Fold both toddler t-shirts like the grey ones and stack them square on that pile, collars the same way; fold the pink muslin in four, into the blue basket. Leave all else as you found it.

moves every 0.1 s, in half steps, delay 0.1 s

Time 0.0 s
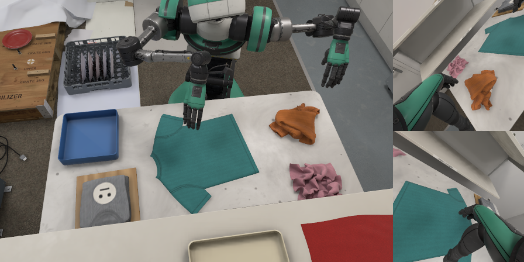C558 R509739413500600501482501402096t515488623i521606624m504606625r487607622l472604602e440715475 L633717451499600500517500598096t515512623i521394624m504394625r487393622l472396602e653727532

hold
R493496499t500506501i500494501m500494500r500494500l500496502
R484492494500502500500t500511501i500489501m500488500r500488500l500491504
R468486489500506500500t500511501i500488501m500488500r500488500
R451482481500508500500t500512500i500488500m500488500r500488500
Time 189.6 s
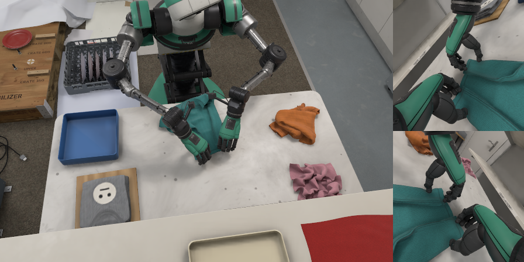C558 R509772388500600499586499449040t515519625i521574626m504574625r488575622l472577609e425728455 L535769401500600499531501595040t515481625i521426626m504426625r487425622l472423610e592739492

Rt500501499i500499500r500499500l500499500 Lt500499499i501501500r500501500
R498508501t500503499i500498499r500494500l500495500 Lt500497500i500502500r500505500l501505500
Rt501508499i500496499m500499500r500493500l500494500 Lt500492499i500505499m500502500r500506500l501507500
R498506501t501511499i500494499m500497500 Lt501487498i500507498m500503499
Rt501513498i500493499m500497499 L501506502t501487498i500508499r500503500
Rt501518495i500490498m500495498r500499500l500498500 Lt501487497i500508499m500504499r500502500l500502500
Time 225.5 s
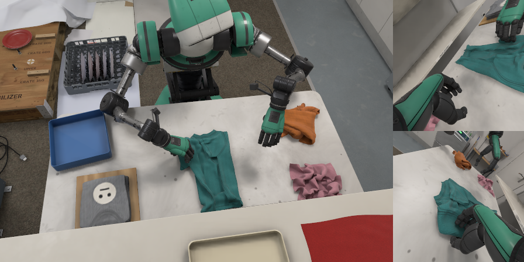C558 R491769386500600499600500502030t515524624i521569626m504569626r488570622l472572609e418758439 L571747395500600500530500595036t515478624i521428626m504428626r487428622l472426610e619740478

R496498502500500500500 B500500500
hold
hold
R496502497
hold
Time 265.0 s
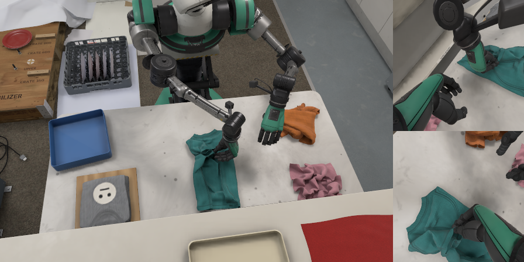C558 R526763387436577497576564504000t516549624i524554627m503552627r488547621l472549609e475703437 L571744395500600500530500595036t515478624i521428626m504428626r487428622l472426610e610735485

R490506502e484512494
R488508503500498500500e479514492
R487506502e480510494
hold
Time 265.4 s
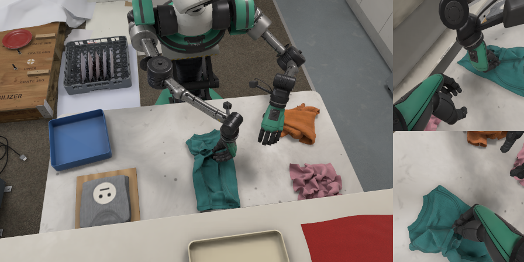C558 R524765387436577496577564504000t516549624i524554627m503552627r488547621l472549609e472704436 L571744395500600500530500595036t515478624i521428626m504428626r487428622l472426610e610735485

hold
hold
hold
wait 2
R498496501t503530484i495480491
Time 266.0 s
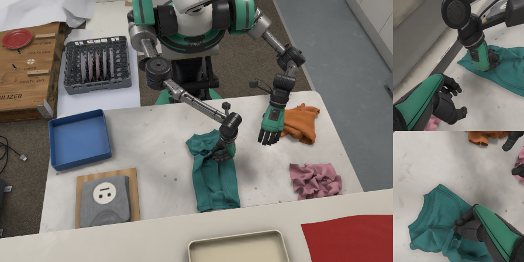C558 R524765387436577496577564505000t516549624i524554627m503552627r488547621l472549609e471705436 L571744395500600500530500595036t515478624i521428626m504428626r487428622l472426610e610735485

R496492502t502518491i496487494m501495496r500505501l500504501
Rt500496499i497499498m501506499r500511501l500510501
R498496501t500487500i496508499m501511500r500513501l501512500
Rt501481501i498509499m501511499r500509500l500510500
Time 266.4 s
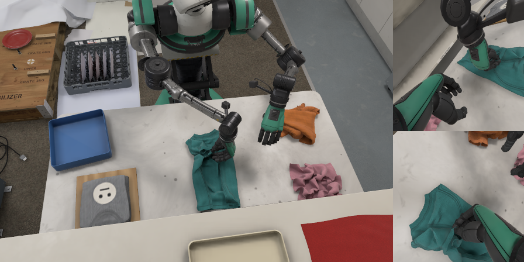C558 R523764387436577496577564505000t514547623i522556626m503556626r487554622l472555610e470705435 L571744395500600500530500595036t515478624i521428626m504428626r487428622l472426610e610735485

Rt501480501i498509499r500508500l501505499
Rt500490500i499504500m500502499l500505500
Rt499497500
Rt500502500i501499500
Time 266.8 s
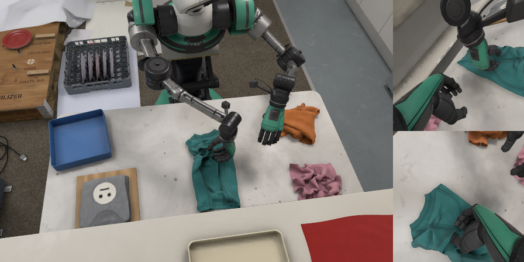C558 R523764387436577496576564505022t515528624i520565625m504564625r487564622l473564609e470705435 L571744395500600500530500595036t515478624i521428626m504428626r487428622l472426610e610735485

Rt500499500i501501500m500502500r500503500l500504500
R507492501501500497500t500498500i500503500m500503500l500504500
R516484501499502494500
R519474502499502489500
R518466505500504487500
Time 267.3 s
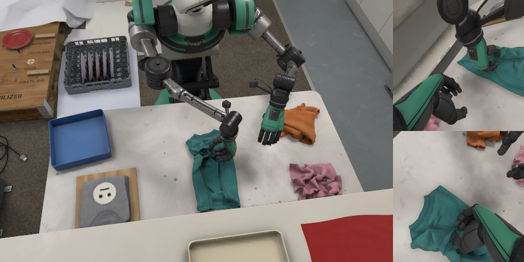C558 R525762387437578497578563504024t515527624i521566625m504566625r487567622l473569609e471704436 L571744395500600500530500595036t515478624i521428626m504428626r487428622l472426610e610735485

R506462504500508482500
R490462502499510479500
R476462500499512479500
R468462502499514479500
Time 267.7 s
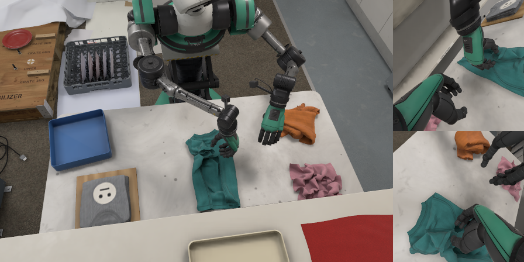C558 R527755388448585499585552500025t515527624i521567625m504567625r487567622l473569609e463702434 L571744395500600500530500595036t515478624i521428626m504428626r487428622l472426610e610735485

R462468505500514478500
R461476505500514478500e414498501
R459484506499514479500
R459490506498516481500
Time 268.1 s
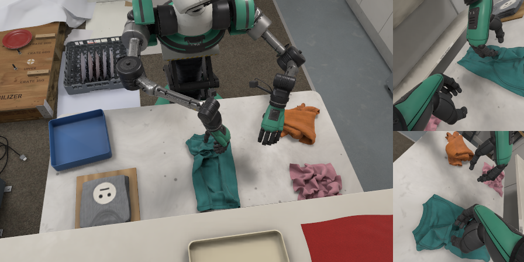C558 R520749389463593503592537490025t515527624i521567625m504567625r487567622l473569609e445701432 L571744395500600500530500595036t515478624i521428626m504428626r487428622l472426610e610735485

R456498505497518484500
R454498506495520485500
R451500508496520486500
R449500509496520486500
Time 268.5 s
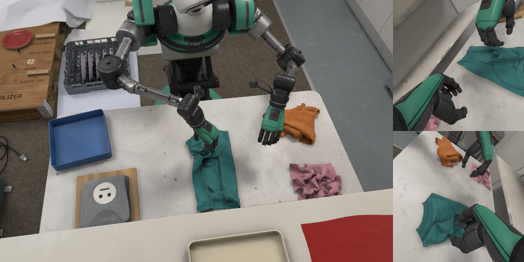C558 R511748390476597504594524477025t515527624i521567625m504567625r487567622l473569609e428703435 L571744395500600500530500595036t515478624i521428626m504428626r487428622l472426610e610735486

R447500510496520486500
R443502510496520486500
R439502511496520486500e426504544
R436502510496520486500e426502550
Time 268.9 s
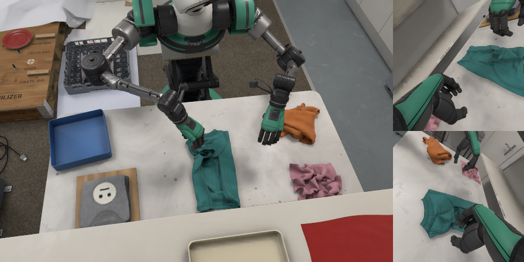C558 R500748391487599503592513462025t515527624i521567625m504567625r487567622l473569609e412706441 L571744395500600500530500595036t515478624i521428626m504428626r487428622l472426610e610735486

R439502511496518486500e435504551
R443504511497516488500
R457504507497514493500
R469502506497510495500
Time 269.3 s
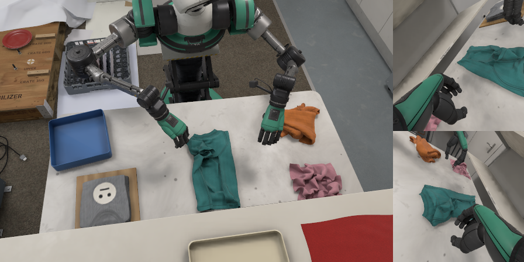C558 R487748394498600501586503449025t515527624i521567625m504567625r487567622l473569609e398706452 L571744395500600500530500595036t515478624i521428626m504428626r487428622l472426610e610735486

R484500503
hold
hold
hold
Le512484503
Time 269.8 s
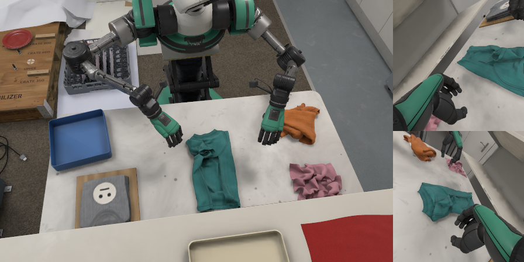C558 R483749394500600500584500445025t515527624i521567625m504567625r487567622l473569609e394707456 L571744395500600500530500595036t515478624i521428626m504428626r487428622l472426610e610735486

Le526462508
Le532450511
Le529448510
L501500502e525450510
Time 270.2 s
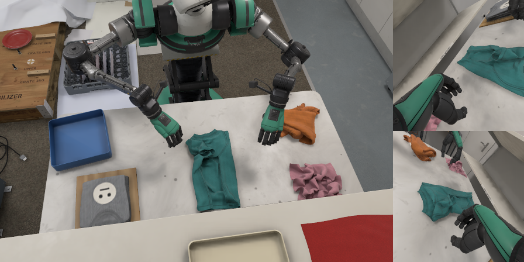C558 R483749394500600500584500445025t515527624i521567625m504567625r487567622l473569609e394707456 L571744395501600500530500595036t515478624i521428626m504428626r487428622l472426610e614728487

Le520450510
Le518452509
Le514454507
R500500500 Le510464506
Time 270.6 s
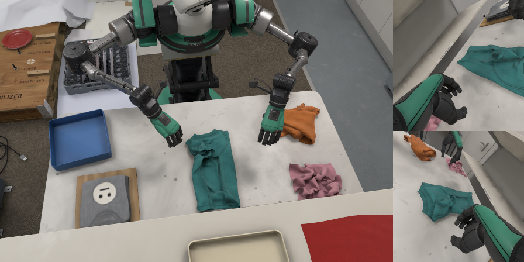C558 R483749394500600500584500445025t515527624i521567625m504567625r487567622l473569609e394707456 L571744395501600500530500595036t515478624i521428626m504428626r487428622l472426610e619717489

hold
L501500502
hold
hold
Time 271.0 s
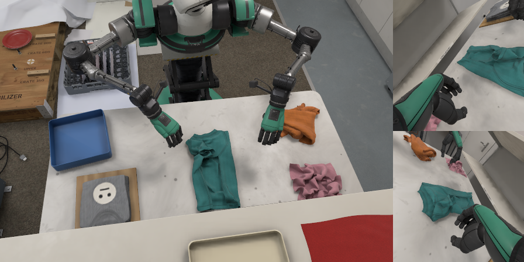C558 R483749394500600500584500445025t515527624i521567625m504567625r487567622l473569609e394707455 L571744395500600500530500595036t515478624i521428626m504428626r487428622l472426610e620712490

Rr500501500 L498498501r500499500l500499500
R504500503500502500500t500494500i500505500m500506500r500506500l500506500 L493498503500502500500t500502501i500498500m500498500r500497500l500498500
R511502504t500492500i500507500m500508500r500508500l500508500 L484500508
R519504507500504500500 L470504512500504500500t500502500
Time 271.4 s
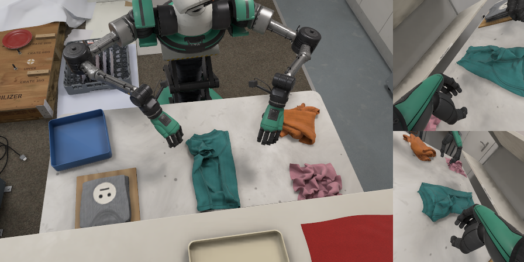C558 R483749394500600500583500445030t515525624i521569625m504569625r487570622l473572610e394707455 L570744395500600500531500595038t515480625i521427626m504427626r487426622l472424610e620713490

R522508509500506500500 L459506517500506500500
R525512510500508500500 L452510520500506500500
R527514511500508500500 L449512522501506502500
R530514512500508500500 L449516524503506501500
